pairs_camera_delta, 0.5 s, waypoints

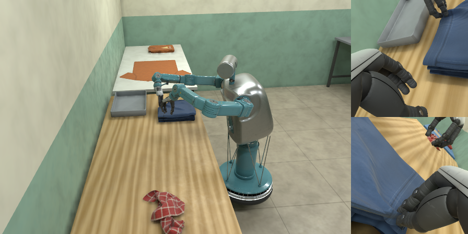R -113 -99 2253, 4 95 31, 13 31 -94, 0, tips 15 38 125, 22 50 125, 4 49 125. L -48 -36 1988, 2 89 46, 81 25 -52, 33, tips 15 -23 125, 21 -71 126, 4 -71 125. Base. Camera 1018, -2 -89 -46

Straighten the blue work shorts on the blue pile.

R: position x=-3 y=+6 z=-6 rotation rx=-11.6 ry=+0.8 rz=-1.0 thumb thumb_x=+4 thumb_y=+34 thumb_z=-16 index index_x=-3 index_y=-22 index_z=-11 middle middle_x=+1 middle_y=-8 middle_z=-5 | L: rotation rx=+0.0 ry=+0.1 rz=-0.1 grip=-1 thumb thumb_x=+0 thumb_y=+0 thumb_z=+0 index index_x=+0 index_y=+1 index_z=-1 middle middle_x=+0 middle_y=-1 middle_z=+0 | base forward=+0 left=+0 turn_left=+0.0
